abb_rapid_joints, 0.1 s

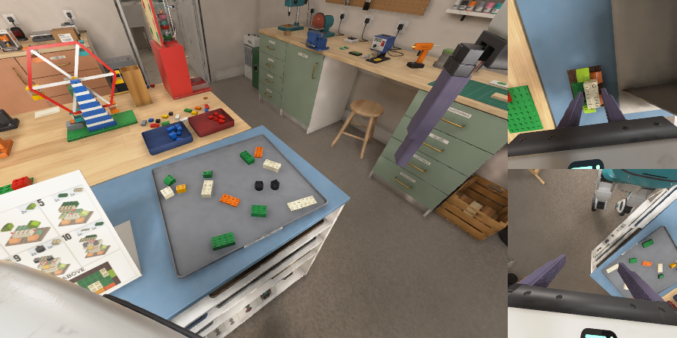R joints 109 36 -73 98 -69 115 -111, 410 -162 1188, 0 0 -100, 0 100 0, 128. L joints 45 109 -93 65 -53 57 -94, 126 764 865, 1 1 -100, -62 -79 -1, 42. Torso joints 397. Base. Head 20 45. Camera 146 28 1368, 66 24 -71, 34 -94 0
T_ROB_R: MoveAbsJ [109.0,35.6,-72.6,97.5,-69.1,115.1,-111.0], vmax, fine, tool0;
T_ROB_R: g_MoveTo 128.0;
T_ROB_L: MoveAbsJ [45.5,108.9,-93.4,65.2,-53.2,56.5,-93.5], vmax, fine, tool0;
T_ROB_L: g_MoveTo 42.4;
Set_torso [396.7];
Set_base [0.0,0.0,0.0];
Set_head [19.9,45.1];

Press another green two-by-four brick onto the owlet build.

T_ROB_R: MoveAbsJ [109.0,35.7,-72.6,97.6,-69.1,115.1,-111.0], vmax, fine, tool0;
T_ROB_L: MoveAbsJ [44.9,110.0,-91.5,65.9,-54.0,58.0,-93.0], vmax, fine, tool0;
T_ROB_L: g_MoveTo 43.0;
Set_base [-0.1,0.0,0.0];
Set_head [19.8,45.0];
